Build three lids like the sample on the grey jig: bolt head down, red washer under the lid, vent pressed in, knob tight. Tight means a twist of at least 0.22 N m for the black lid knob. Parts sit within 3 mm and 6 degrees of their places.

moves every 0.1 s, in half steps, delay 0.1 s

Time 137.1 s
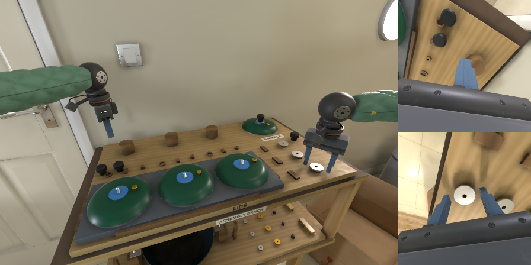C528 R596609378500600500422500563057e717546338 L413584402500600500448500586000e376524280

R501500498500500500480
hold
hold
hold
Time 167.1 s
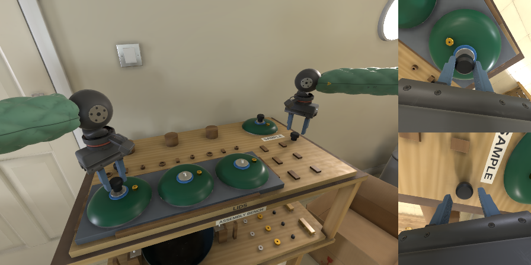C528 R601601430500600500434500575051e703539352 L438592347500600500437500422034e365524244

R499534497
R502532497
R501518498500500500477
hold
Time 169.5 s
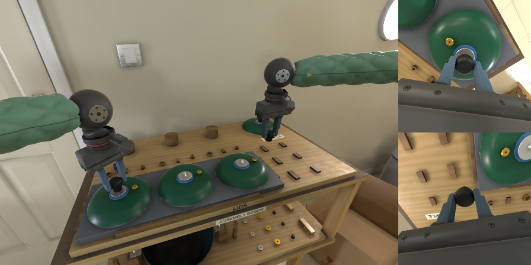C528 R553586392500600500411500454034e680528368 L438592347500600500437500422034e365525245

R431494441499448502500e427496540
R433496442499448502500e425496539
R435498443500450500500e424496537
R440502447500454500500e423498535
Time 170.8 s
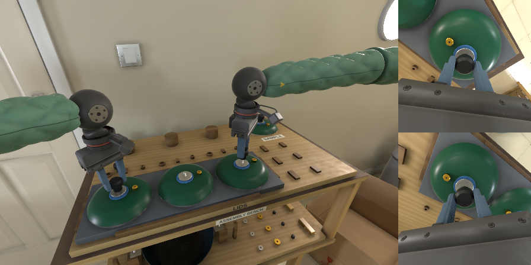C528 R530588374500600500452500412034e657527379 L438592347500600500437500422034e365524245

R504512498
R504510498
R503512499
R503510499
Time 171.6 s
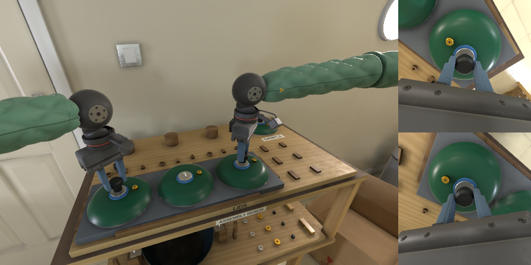C528 R530592374500600500443500418034e657528379 L438592347500600500431500428034e365525245

R501500498500614500500e483480500 L503500499500594500500e498512511
R504500498500616500500 L503500499500596500500
R504500498500616500500e483480500 L503500499500598500500e499512509
R503502499500614500500 L503500499500596500500
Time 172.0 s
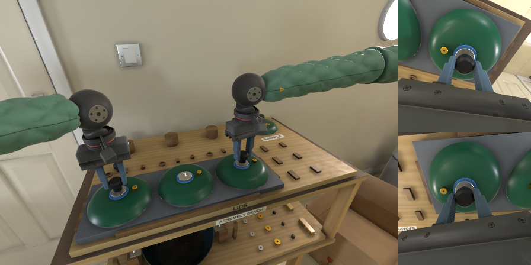C528 R530592374500600500403500476034e657522377 L438592347500600500402500479034e364526245

R503500499500614500500e481478499 L503500499500596500500e498512511
R503500499500614500500 L503500499500594500500
R503500499500618500500e479474498 L503500499500598500500
R503502499500614500500 L503500499500596500500
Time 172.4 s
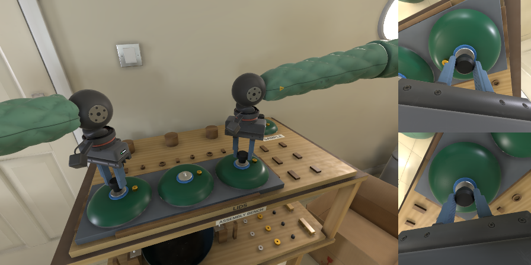C528 R530592374500600500416500555034e656517376 L438592347500600500410500545034e364528246

R503500499500616500500e478472497 L503500499500598500500e499512509
R503502499500614500500 L503500499501594498500
R503502499501616498500e478472497 L503500499501596498500e498510506
R503502499501616498500 L503500499500598500500
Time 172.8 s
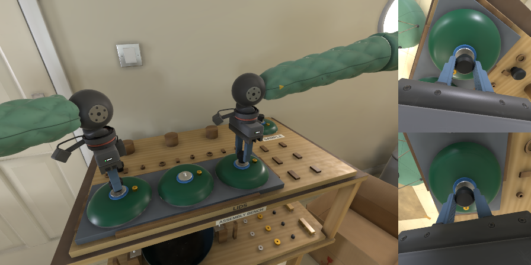C528 R530592374500600499484501599034e655511374 L438592347500600500459500591034e363530246

R503502499501614498500e473470496 L503500499500596500500
R504502498500614500500 L503500499500594500500
R504502498501616498500e473466494 L503500499501598498500e498512506
R504502498501616498500 L503500499503598499500
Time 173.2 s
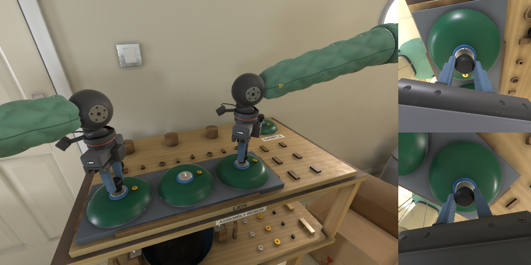C528 R530592374499600500562501578034e653503371 L438592347500600499527501596034e363532246

R504502498501614498500e468464493 L503500499503596499500e498512506
R504502498500618500500 L503500499500598500500
R504502498498620499500e464460490 L503500499500598500500e499512509
R504502498498622499500 L503500499501600498500
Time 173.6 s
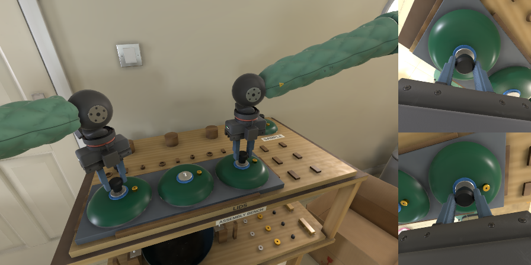C528 R530592374499600500600501495034e651495367 L438592347500600499587501549034e363533246

R504502498499620497500e459456486 L503500499501600498500e498512506
R504502498499620497500 L503500499500602500500
R504502498498610499500e457458485 L503500499502594501500e500510507
R504502498500570500500 L503500499501558498500
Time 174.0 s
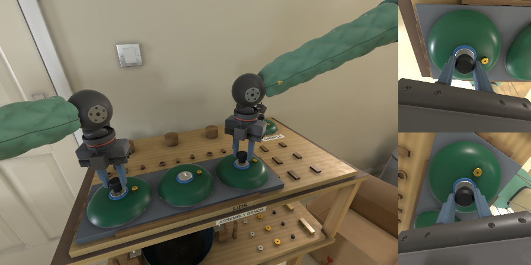C528 R530592374500600500570500429034e646485362 L438592347500600499599500490034e363535246

L503500499501522498500
R504502498498504499500
hold
hold
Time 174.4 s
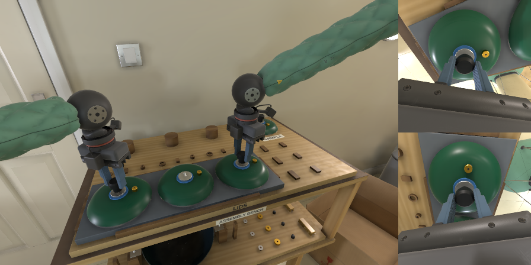C528 R530592374500600500554500416034e645483361 L438592347500600500596500473034e363535246

R504502498500498500510 L504500498500500500510
R502502497500498500508 L504500498500500500508
hold
L503498499
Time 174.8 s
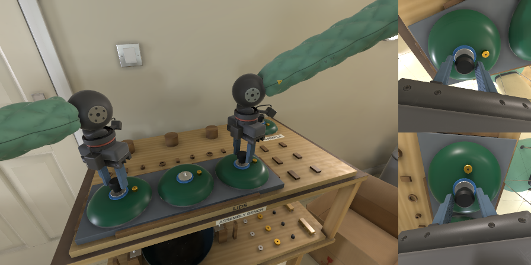C528 R530593374499600500554500416042e645483361 L438593347500600499596500472044e363535246

R504496498500490500500 L503496499502488501500
R504498498500452500500 L503496499502450501500
R503498499500414500500 L503498499500410500500e501496506
R502500501500394500500 L503498499500388500500
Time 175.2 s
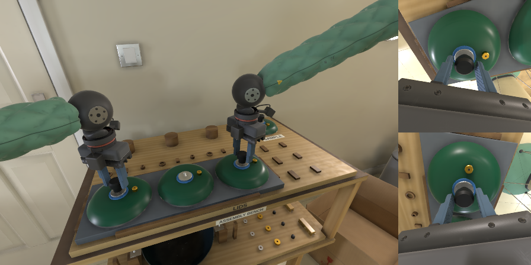C528 R530593374500600500572500430042e648487363 L438592347500600500600500495042e363535246

R501498498500392500500e499550533 L503498499500386500500e501494506
R502498497502392501500 L502498497500386500500
R502498497502394501500e498544528 L502498497500388500500e503494507
R503500499500390500500 L502498497500386500500
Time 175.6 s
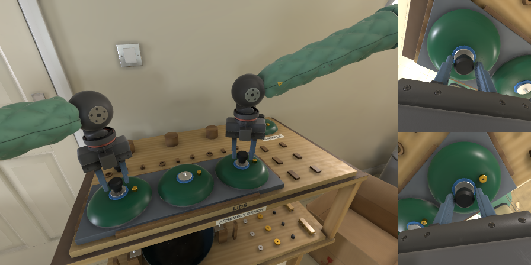C528 R530593374500600500600500500042e651496368 L438592347500600500572500569042e363533246

R503498499500390500500e495546525 L503496499500386500500e503492509
R503500499500392500500 L503498499500386500500
R501500498502390501500e493542524 L503496499500384500500e503492509
R501498498500392500500 L501498498500386500500
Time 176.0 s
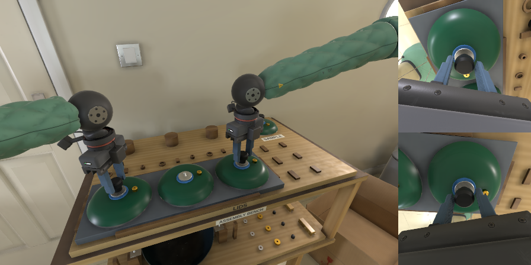C528 R530593374500600500571500570042e653504371 L438592347500600500498500600042e363531245

R504498498500392500500e493538522 L501496498500388500500e504494508
R503500499500392500500 L504498498500386500500
R503498499500392500500e492538519 L503498499500386500500e505490511
R501498498499390502500 L503498499500386500500
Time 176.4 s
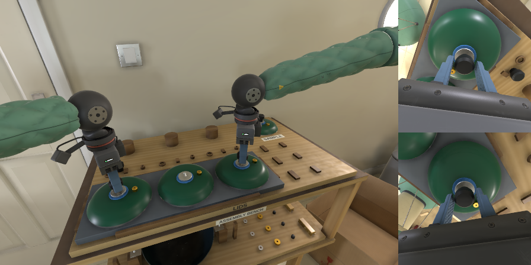C528 R530593374500600500492500600042e655511374 L438593347500600500420500560042e364529245

R504500498499390502500e490534518 L501496498500386500500e506490509
R504500498500394500500 L502498497500388500500
R501498498502392501500 L502498497500386500500e505492511
R501498498500390500500 L503498499500384500500
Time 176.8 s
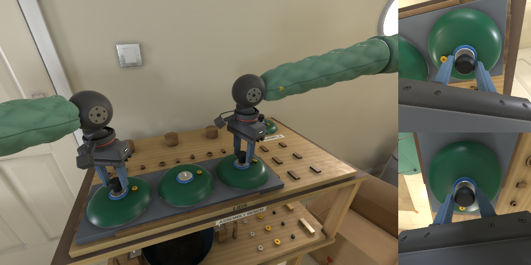C528 R530593374500600500424500565042e656517376 L438593347500600500402500483042e364527245

R503498499500392500500e488532514 L503496499500386500500e504490512
R503500499500394500500 L503498499500388500500
R501498498500392500500e488528514 L503498499500388500500e503490509
R502498497500392500500 L503498499500388500500
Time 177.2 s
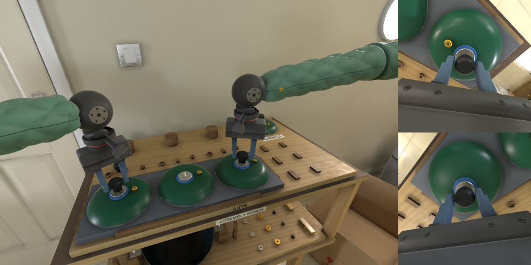C528 R530593374500600500400500502042e657523377 L438592347500600500437500422042e365524245

R502498497500392500500e488528514 L504496498500388500500e504488508
R503500499500392500500 L502498497500386500500
R503498499500394500500e488526511 L501498498500388500500e504488508
R503498499500424500500 L503498499500420500500
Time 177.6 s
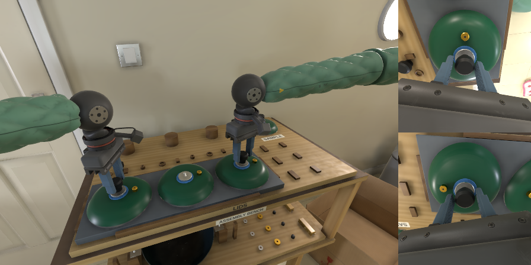C528 R530593374500600500427500431042e657527379 L438592347500600500514500401042e366521244

R501498498502466501500 L504496498502464501500
L502496497502492501500
R502498497500500500500
L503498499
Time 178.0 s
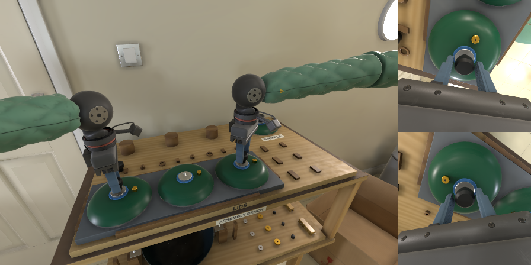C528 R530593374500600501446500416042e657528379 L438592347500600500539500408042e366521244

hold
hold
R503500499500500500487 L501496498500500500487
hold
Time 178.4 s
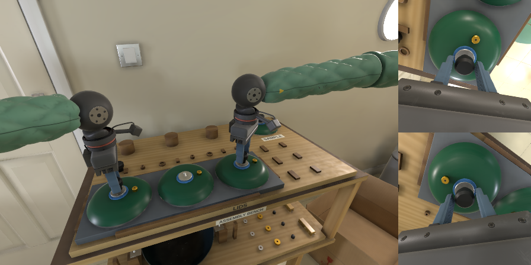C528 R530593374500600500446500416042e657528379 L438592347500600500539500408042e366521244

hold
hold
hold
hold
R501498498499514502492 L504498498500514500493
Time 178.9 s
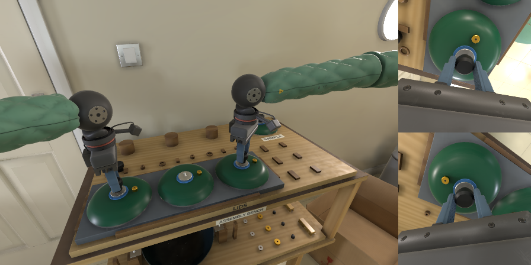C528 R530593374500600500447500415035e657528379 L438592347500600500539500408034e366521244

R501498498499554502500e488494504 L504498498500556500500
R501498498500590500500 L503498499500594500504
R501498498502608501500e484482501 L503498499500614500500e498516513
R503498499502612501500 L503498499500616500500
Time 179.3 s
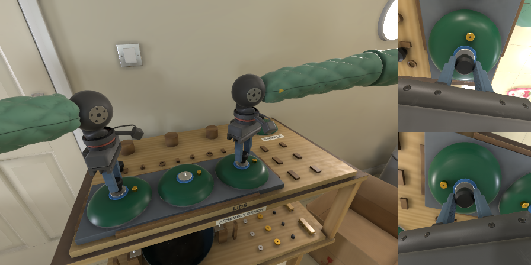C528 R530593374501600500416500446034e656525378 L438592347500600500495500400034e365523244

R503498499502612501500e486482500 L503498499500618500500e498514513
R503498499500612500500e484476499 L503498499500618500500
R503498499500610500500 L503498499500616500500
R503498499500610500500e484480499 L503498499502614501500e498516513
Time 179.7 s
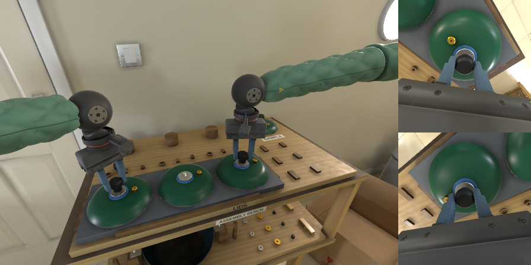C528 R530593374500600500405500533034e656520377 L438592347500600500416500446034e364526245

R503498499502610501500 L503498499502614501500
R503498499502612501500e481476499 L503498499502618501500e500512510
R503498499500612500500 L503500499500618500500
R503498499500614500500e478474497 L503498499500618500500e499512512
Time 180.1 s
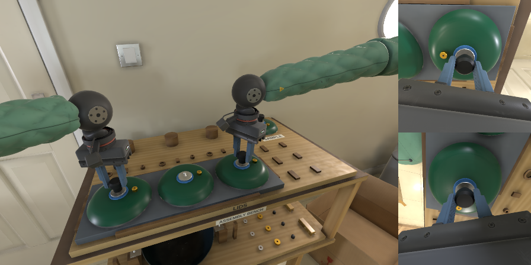C528 R530593374500600500447500585034e656514375 L438592347500600500401500514034e364528245

R503498499501612498500 L503500499500618500500
R503498499501610498500e475472497 L503500499502616501500e499514509
R506498499500610500500 L503498499503614499500
R506498499500612500500e476468496 L503498499501618498500e500512507
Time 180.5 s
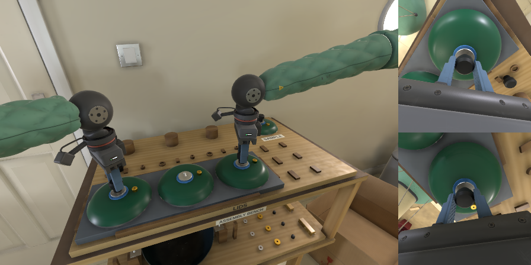C528 R530593374500600500525500597034e655508373 L438592347500600500445500583034e364530246

R504498498501610498500 L503500499500616500500
R504498498499610497500e467466495 L503500499502616501500e499512509
R504498498498610499500 L503500499503616499500
R504498498498612499500e468466493 L503500499501618498500e498514506
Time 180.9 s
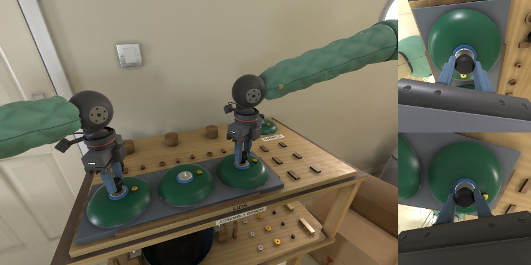C528 R530593374499600500591501541034e653501370 L438593347500600500535500594034e363532246

R504498498499612497500 L503500499500616500500
R504498498499612497500 L504500498500616500500e499512509
R504498498498610499500e464464490 L504500498501614498500
R504498498500612500500 L504500498501618498500
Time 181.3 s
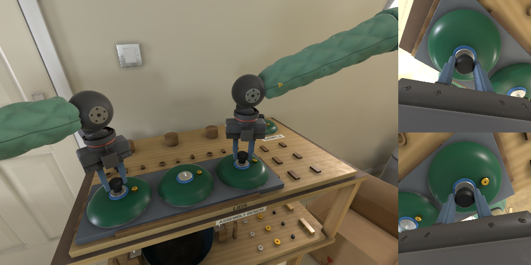C528 R530593374500600500596500473034e649492366 L438593347500600500588500547034e363533246

R502498497500610500500 L504500498500616500500e499512509
R502498497498598499500 L504500498500604500500
R502498497498558499500 L503500499500560500500
hold
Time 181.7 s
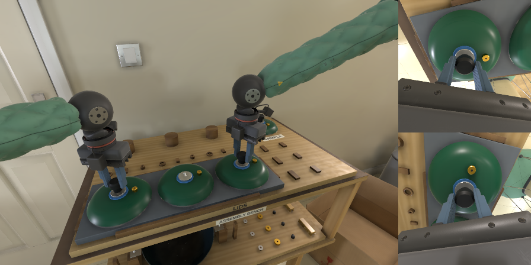C528 R530593374500600500555500416034e646484362 L438593347499600500596501474034e362535246

L503498499500502500500
L504498498500500500500
hold
R502498497500500500510 L504498498500500500510
R502498497500500500508 L504498498500500500508
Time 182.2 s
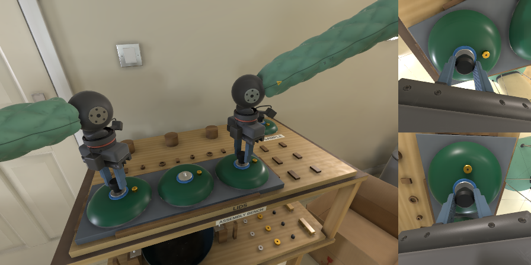C528 R530593374500600501551501414035e645484362 L438593347499600500595501470034e362535246

hold
hold
R503500499500486500500 L503498499500486500500
R503500499500446500500e493530524 L503498499500444500500
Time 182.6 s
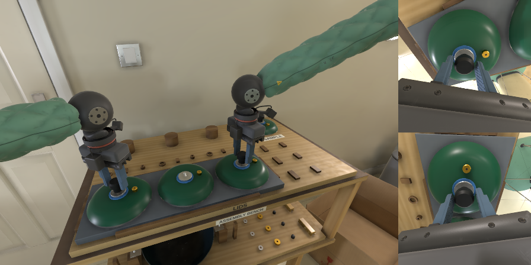C528 R530593374500600501558500419042e646484362 L438593347500600500598501478042e362535246

R503498499500408500500 L503498499500406500500
R503498499500394500500 L503498499500388500500e501494506
R503500499500392500500 L503498499500386500500
R502498497500390500500e499550530 L501496498500386500500e502492504
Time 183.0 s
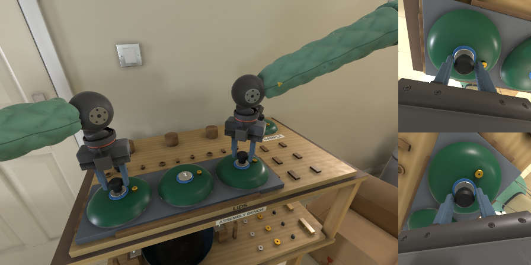C528 R530593374500600500598500482042e650493367 L438593347500600500584500555042e363534246

R501498498500390500500 L501498498500386500500
R501498498500390500500e496546527 L503496499500386500500e503494507
R503500499500390500500 L503498499500386500500
R504498498500388500500e496542524 L503496499500382500500e503492507
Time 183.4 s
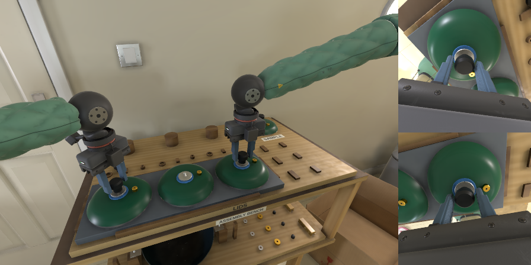C528 R530593374500600500582500557042e652501370 L438593347500600500517500599042e363532246

R504498498500390500500 L502498497500384500500
R501498498499388502500e494540523 L502498497500384500500e504492505
R503500499500388500500 L504498498500382500500
R503498499500388500500e491538520 L503496499500384500500e505492511
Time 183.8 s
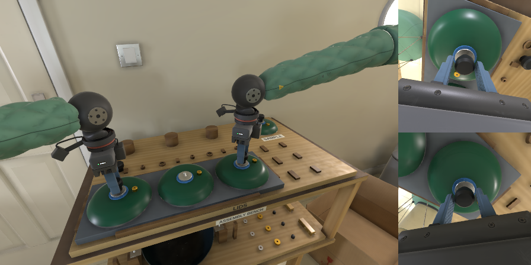C528 R530593374500600500516500599042e654508373 L438593347500600500438500579042e363530245

R504500498500388500500 L503498499500384500500
R501500498499390502500e490536518 L501498498500384500500e503492509
R501498498500390500500 L501498498500384500500
R501498498500388500500 L502496497500382500500e504490508
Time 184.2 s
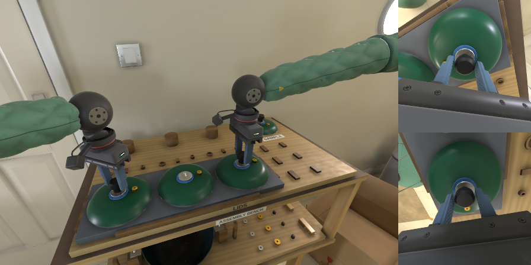C528 R530593374500600500449500586042e655515375 L438593347500600500402500517042e364528245

R504498498500390500500e491534516 L504498498500384500500
R504500498500388500500 L503496499500384500500
R503498499502390501500e490532515 L503498499500386500500e504494512
R501500498500390500500 L503498499500384500500
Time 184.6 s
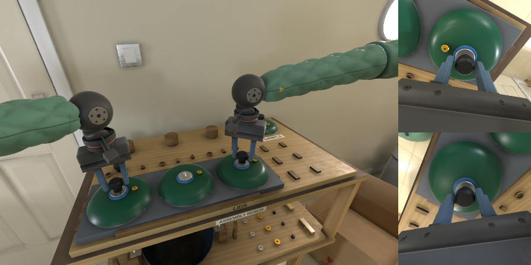C528 R530593374500600501401500515042e656521377 L438593347500600500427500432042e364526245

R501496498500388500500e488528514 L503496499500384500500e505490511
R501500498500388500500 L501498498500382500500
R503498499500388500500e489528512 L502496497500382500500e506488509
R503500499500390500500 L504498498500386500500
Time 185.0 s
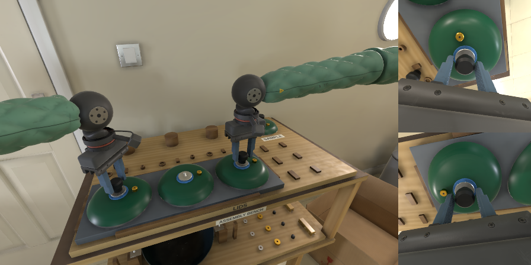C528 R530593374500600500415500448042e657526378 L438593347500600500491500400042e365523245

R503498499500400500500e488524511 L503496499500398500500e505488511
R504498498500442500500 L503498499500440500500
R502498497500480500500 L501498498500478500500
L502498497
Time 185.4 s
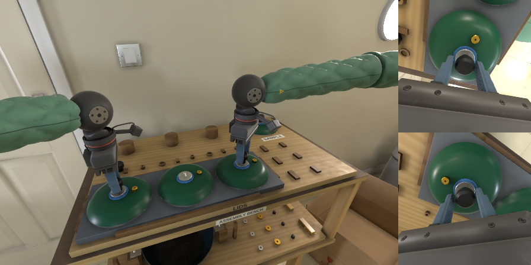C528 R530593374500600500447500415042e657528379 L438593347500600500538500408042e366521245

hold
R503498499500500500487 L503496499500500500487
R503498499
hold
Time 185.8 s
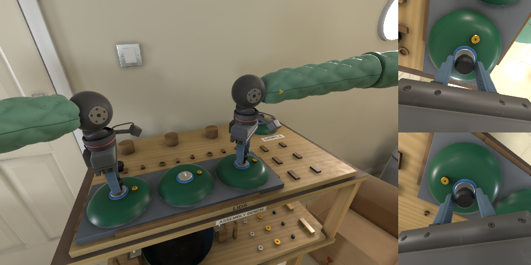C528 R530593374500600500447500415035e657528379 L438593347500600500539500408035e366521245

hold
R501498498500514500500 L504498498502514501500
R501498498500554500493 L504498498502556501492
R501498498499590502500e486488503 L503498499500596500500e498514511
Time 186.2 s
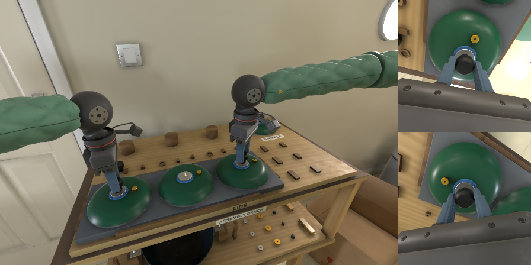C528 R530593374501600500435501424034e657528379 L438593347499600500524501403034e365522245

R501498498501608503500 L503498499498614499500
R503498499502612501500e486482500 L503498499500616500500e498514513
R503498499500610500500 L503498499500614500500
R503498499500610500500e483480500 L503498499500616500500e498514511
